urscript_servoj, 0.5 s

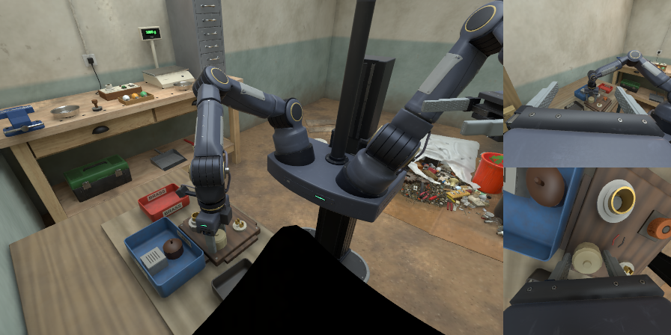R joints -1 61 32 75 128 -68 109, 549 -37 53, 0 0 -100, -87 -49 0, 61. L joints 4 -21 -42 109 56 91 69, 304 327 433, 63 -77 -7, -78 -63 -7, 110. Torso joints 509. Base. Camera 816 380 591, -59 -60 -54, -71 71 -2
servoj([-0.0098, 1.0671, 0.5633, 1.3107, 2.2401, -1.1820, 1.9085]) # right
rq_move(114) # right
servoj([0.0776, -0.3739, -0.7379, 1.9058, 0.9845, 1.5858, 1.2089]) # left
rq_move(0) # left
set_torso([0.509])
set_base([0.000, 0.000, 0.0000])

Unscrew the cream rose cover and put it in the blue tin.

servoj([-0.0083, 1.0682, 0.5625, 1.3089, 2.2405, -1.1838, 1.9107]) # right
rq_move(200) # right
set_base([0.000, 0.000, -0.0002])
